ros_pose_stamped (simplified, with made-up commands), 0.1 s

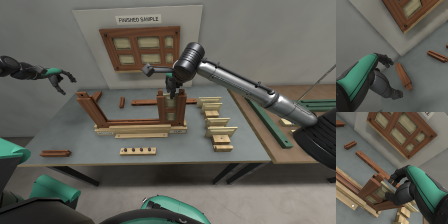R 497 142 1029, 7 8 -99, 88 46 10, 25, tips 17 29 124, 23 70 125, 5 67 125, -10 40 66, -22 39 60. L 451 717 995, 18 4 -98, -96 -22 -19, 79, tips 15 0 125, 24 -93 125, 6 -93 125, -10 -40 66, -21 -39 60. Base. Head 18 41. Camera 122 26 1325, 65 23 -72, 31 -95 -3
right_pose: {position: {x: 0.4971, y: 0.1420, z: 1.0291}, orientation: {x: 0.515, y: 0.856, z: 0.053, w: 0.010}}
right_gripper: {position: 0.0251}
right_thumb: {thumb_x: 0.0165, thumb_y: 0.0286, thumb_z: 0.1241}
right_index: {index_x: 0.0231, index_y: 0.0700, index_z: 0.1254}
right_middle: {middle_x: 0.0051, middle_y: 0.0673, middle_z: 0.1249}
right_ring: {ring_x: -0.0098, ring_y: 0.0403, ring_z: 0.0660}
right_little: {little_x: -0.0215, little_y: 0.0395, little_z: 0.0595}
left_pose: {position: {x: 0.4509, y: 0.7168, z: 0.9950}, orientation: {x: -0.780, y: 0.619, z: -0.058, w: 0.073}}
left_gripper: {position: 0.0787}
left_thumb: {thumb_x: 0.0149, thumb_y: 0.0004, thumb_z: 0.1246}
left_index: {index_x: 0.0239, index_y: -0.0933, index_z: 0.1253}
left_middle: {middle_x: 0.0057, middle_y: -0.0934, middle_z: 0.1251}
left_ring: {ring_x: -0.0100, ring_y: -0.0404, ring_z: 0.0660}
left_little: {little_x: -0.0214, little_y: -0.0389, little_z: 0.0598}
base: {forward: 0.0000, left: 0.0000, turn_left: 0.000}
head: {pan: 0.313, tilt: 0.716}

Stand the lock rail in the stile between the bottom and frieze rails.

right_pose: {position: {x: 0.5014, y: 0.1362, z: 1.0528}, orientation: {x: 0.515, y: 0.856, z: 0.053, w: 0.010}}
right_gripper: {position: 0.0274}
right_thumb: {thumb_x: 0.0155, thumb_y: 0.0256, thumb_z: 0.1242}
right_index: {index_x: 0.0238, index_y: 0.0682, index_z: 0.1258}
right_middle: {middle_x: 0.0065, middle_y: 0.0674, middle_z: 0.1252}
right_ring: {ring_x: -0.0098, ring_y: 0.0403, ring_z: 0.0661}
right_little: {little_x: -0.0214, little_y: 0.0395, little_z: 0.0596}
left_pose: {position: {x: 0.4508, y: 0.7169, z: 0.9951}, orientation: {x: -0.780, y: 0.619, z: -0.058, w: 0.073}}
left_gripper: {position: 0.0786}
left_thumb: {thumb_x: 0.0149, thumb_y: -0.0005, thumb_z: 0.1241}
left_middle: {middle_x: 0.0057, middle_y: -0.0936, middle_z: 0.1251}
left_little: {little_x: -0.0214, little_y: -0.0389, little_z: 0.0597}
head: {pan: 0.311, tilt: 0.716}
